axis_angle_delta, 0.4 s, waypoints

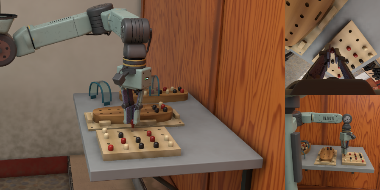R 639 -318 62, 0 0 -100, 74 -67 0, 11. Camera 483 -1427 465, 15 95 -29, 99 -15 3

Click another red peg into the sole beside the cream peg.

position: 2.9 5.8 3.1; rotation: 0.28 0.19 -0.94 0.7; gripper: 0.0
